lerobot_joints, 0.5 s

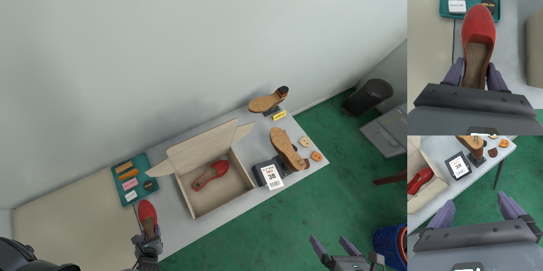R joints -19 101 -58 125 28 -12 -109, 289 -406 1078, 62 23 -75, 31 -95 -4, 94. L joints -43 17 -50 97 71 -24 -144, 79 218 887, 46 39 -80, 64 -77 0, 52. Torso joints 680. Base. Head 20 66. Camera 216 20 1790, 38 14 -91, 34 -94 0
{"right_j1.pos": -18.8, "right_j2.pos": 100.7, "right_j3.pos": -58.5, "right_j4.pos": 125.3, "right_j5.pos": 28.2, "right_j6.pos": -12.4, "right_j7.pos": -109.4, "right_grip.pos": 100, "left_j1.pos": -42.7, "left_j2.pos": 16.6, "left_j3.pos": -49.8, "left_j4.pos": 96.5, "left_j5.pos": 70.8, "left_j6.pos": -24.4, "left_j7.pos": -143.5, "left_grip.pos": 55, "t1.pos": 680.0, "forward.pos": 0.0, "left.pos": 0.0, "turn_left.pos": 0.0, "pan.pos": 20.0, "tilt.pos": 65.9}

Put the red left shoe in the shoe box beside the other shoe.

{"right_j1.pos": -18.8, "right_j2.pos": 100.7, "right_j3.pos": -58.5, "right_j4.pos": 125.3, "right_j5.pos": 28.2, "right_j6.pos": -12.4, "right_j7.pos": -109.4, "right_grip.pos": 100, "left_j1.pos": -38.0, "left_j2.pos": 26.2, "left_j3.pos": -55.2, "left_j4.pos": 112.6, "left_j5.pos": 64.2, "left_j6.pos": -28.6, "left_j7.pos": -165.9, "left_grip.pos": 49, "t1.pos": 680.0, "forward.pos": -0.1, "left.pos": -0.1, "turn_left.pos": 0.0, "pan.pos": 20.0, "tilt.pos": 65.9}
